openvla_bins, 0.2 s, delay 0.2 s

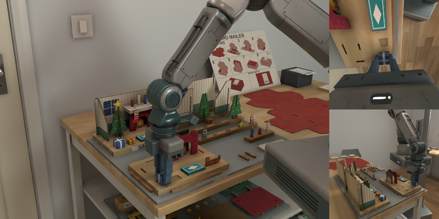R -4 174 944, -1 93 36, 57 30 -77, 27. Camera 549, 1 -93 -36

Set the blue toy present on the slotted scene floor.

128 131 129 128 128 128 46
